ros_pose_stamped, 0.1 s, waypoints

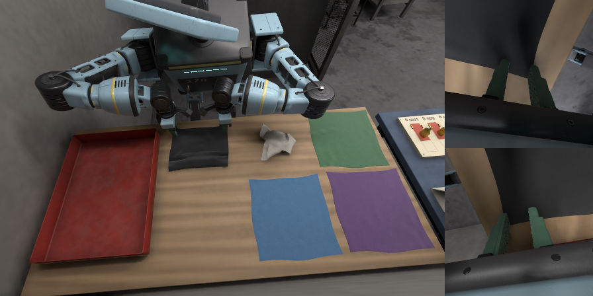R 324 -160 865, -1 0 -100, 100 -1 -1, 28. L 329 55 864, 1 -1 -100, -100 0 -1, 28. Base. Camera 862 28 1597, -51 1 -86, 8 100 -4
right_pose: {position: {x: 0.3244, y: -0.1596, z: 0.8652}, orientation: {x: -0.710, y: -0.704, z: 0.004, w: 0.002}}
right_gripper: {position: 0.0283}
left_pose: {position: {x: 0.3287, y: 0.0550, z: 0.8639}, orientation: {x: -0.706, y: 0.708, z: -0.004, w: 0.001}}
left_gripper: {position: 0.0283}
base: {forward: 0.0000, left: 0.0000, turn_left: 0.000}

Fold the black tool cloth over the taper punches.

right_pose: {position: {x: 0.3244, y: -0.1596, z: 0.8612}, orientation: {x: -0.710, y: -0.704, z: 0.003, w: 0.002}}
left_pose: {position: {x: 0.3287, y: 0.0550, z: 0.8619}, orientation: {x: -0.706, y: 0.708, z: -0.005, w: 0.001}}
base: {forward: 0.0000, left: 0.0001, turn_left: 0.000}
